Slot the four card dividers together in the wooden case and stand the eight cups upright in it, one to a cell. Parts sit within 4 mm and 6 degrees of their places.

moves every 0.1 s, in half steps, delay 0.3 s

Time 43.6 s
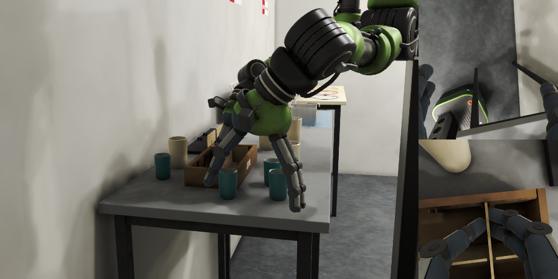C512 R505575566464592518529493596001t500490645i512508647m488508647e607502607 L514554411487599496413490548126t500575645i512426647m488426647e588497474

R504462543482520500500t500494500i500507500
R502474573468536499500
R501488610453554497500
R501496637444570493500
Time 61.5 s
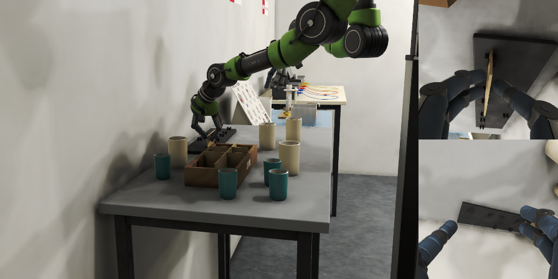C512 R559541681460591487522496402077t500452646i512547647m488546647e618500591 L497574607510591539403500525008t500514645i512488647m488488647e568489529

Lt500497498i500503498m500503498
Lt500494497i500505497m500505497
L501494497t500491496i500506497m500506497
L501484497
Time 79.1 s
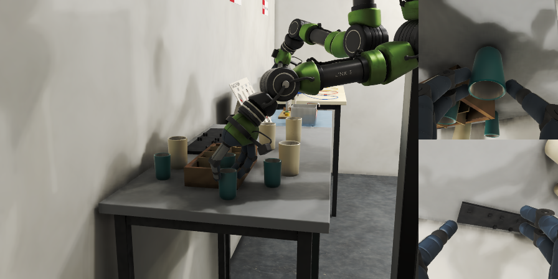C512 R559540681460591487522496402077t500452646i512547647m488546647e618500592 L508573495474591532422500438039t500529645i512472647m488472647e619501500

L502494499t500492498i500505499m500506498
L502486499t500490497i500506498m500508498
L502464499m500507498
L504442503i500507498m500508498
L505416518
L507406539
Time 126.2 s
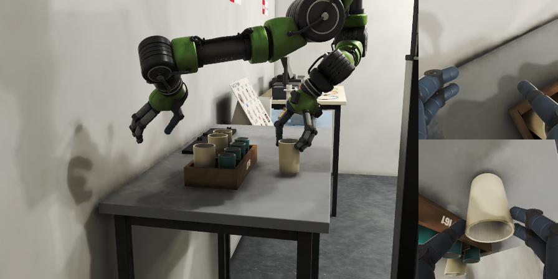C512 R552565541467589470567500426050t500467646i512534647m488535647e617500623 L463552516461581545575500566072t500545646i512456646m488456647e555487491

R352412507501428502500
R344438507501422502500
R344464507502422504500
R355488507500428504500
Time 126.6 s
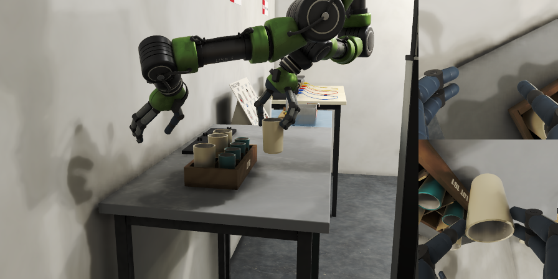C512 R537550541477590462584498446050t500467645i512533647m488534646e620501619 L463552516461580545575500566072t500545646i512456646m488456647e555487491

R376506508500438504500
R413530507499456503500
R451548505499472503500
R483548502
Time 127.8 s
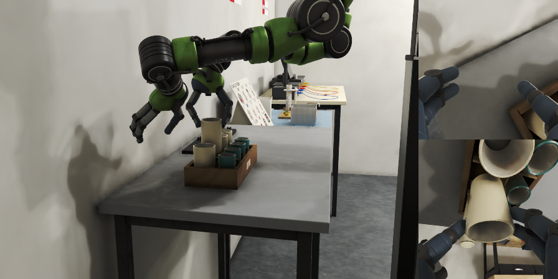C512 R498551542505590456599500510050t500467645i512533647m488534646e594500601 L463552516461580545575500566072t500545646i512456646m488456647e555487491

R501518506495500498500
R502530504
R502544504
R501550502
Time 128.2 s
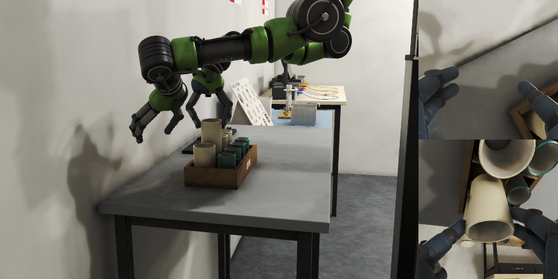C512 R498551542505589455599500510050t500467645i512533647m488534646e594500602 L463552516461581545575500566072t500545646i512456646m488456647e555487491

R503548501
R503542501
R503530501
R501518502
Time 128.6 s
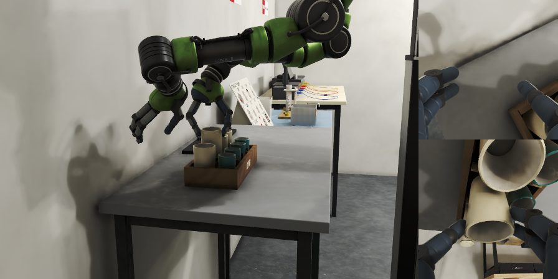C512 R498559543506588454599499511050t500467645i512533647m488534646e593500602 L463552516461581545575500566072t500545646i512456646m488456647e555487491

R501506502
hold
hold
R503498501500502500500t500507499i500495499m500494499
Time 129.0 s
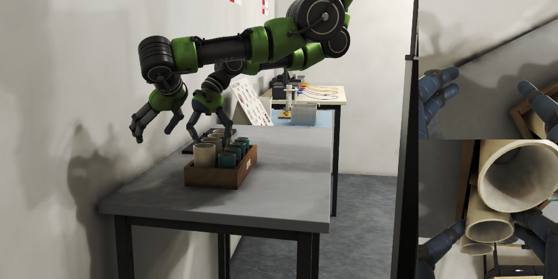C512 R498565543506588453599499510050t500467645i512533647m488534646e592500601 L463552516461581545575500566072t500545646i512456646m488456647e555487491

R503498501500506500500t500502500i500498500m500498500
Rt500499500i500501500m500501500
Rt500498500i500502500m500502500
R503494501t500497500i500503500m500503500
R503484501t500496500i500504500m500504500
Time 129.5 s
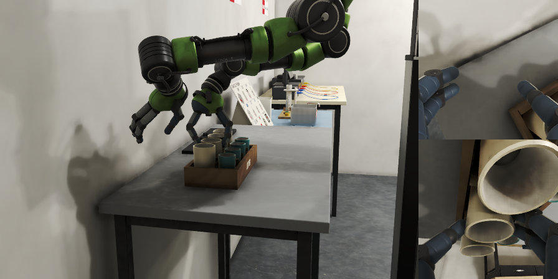C512 R498565543505588453600499510050t500467645i512533647m488534646e593500601 L463552516461581545575500566072t500545646i512456646m488456647e555487491

R504462500t500488500i500511500m500511500
R511440499t500488500i500512500
R534418496m500508500
R562410490500498500500
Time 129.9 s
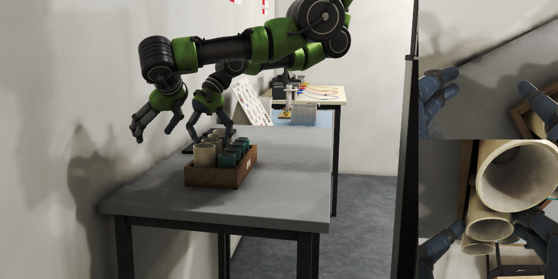C512 R498564543504588453600499508057t500463646i512536647m488537646e593500601 L463552516461581545575500566072t500545646i512456646m488456647e555487491

R598420485
R623440481
R642466478499498498500
R645484476499496498500
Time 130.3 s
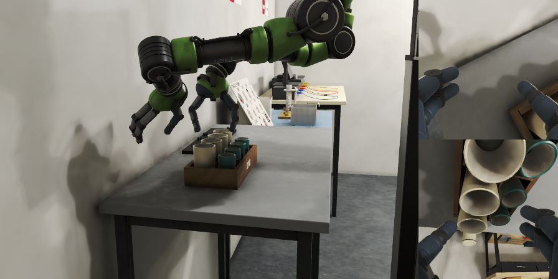C512 R503552542504588454600500508079t500452646i512548647m488547647e598501603 L463552516461581545575500566072t500545646i512456646m488456647e555487491

R635496477
R614498481
R581498487
R550500492
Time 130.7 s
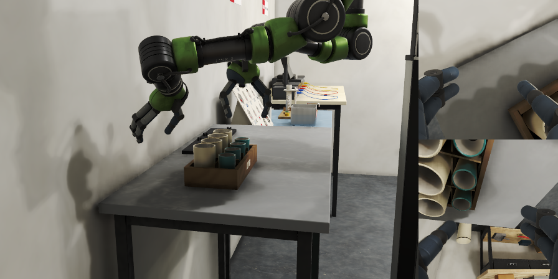C512 R522544539504589454600500509079t500451646i512548647m488548647e614502611 L463552516461580545575500566072t500545646i512456646m488456647e555487491

R523500497
hold
hold
hold
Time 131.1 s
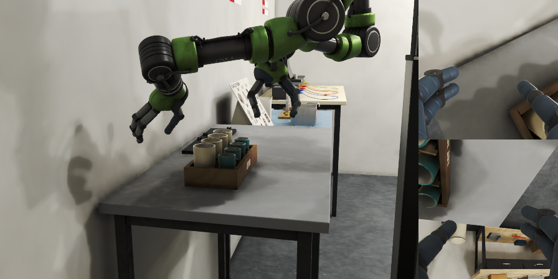C512 R542544536505588454600499510079t500451646i512548647m488548647e623500618 L463552516461581545575500566072t500545646i512456646m488456647e555487491

hold
hold
hold
hold
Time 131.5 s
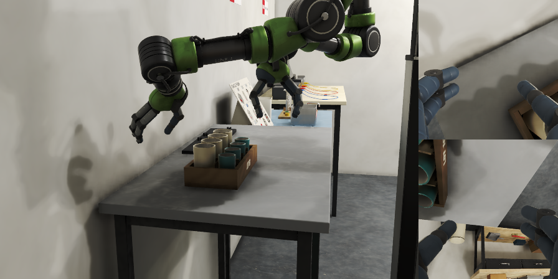C512 R543544536506588453600499510079t500451646i512548647m488548647e623500619 L463552516461581545575500566072t500545646i512456646m488456647e555487491

hold
hold
hold
hold
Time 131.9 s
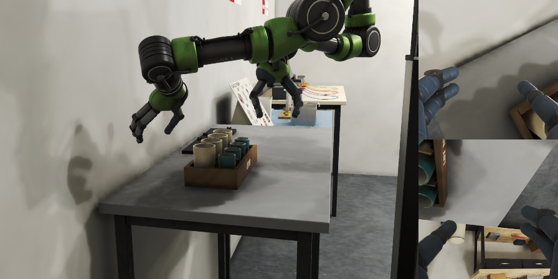C512 R543544536506588453599499510079t500451646i512548647m488548647e623500619 L463552516461581545575500566072t500545646i512456646m488456647e555487491

done
